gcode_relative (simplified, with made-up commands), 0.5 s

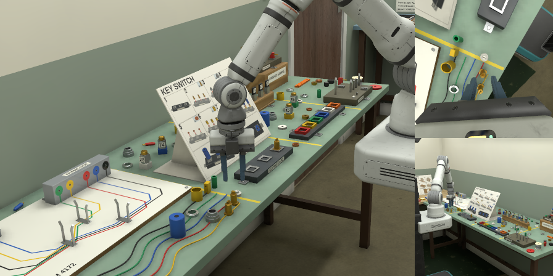R 397 412 80, 0 -1 -100, -84 -54 1, 33. Base. Camera -341 1507 683, 56 -75 -35, -81 -58 -6

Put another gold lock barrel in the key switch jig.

G91 G1 X-0.2 Y4.1 Z-34.7
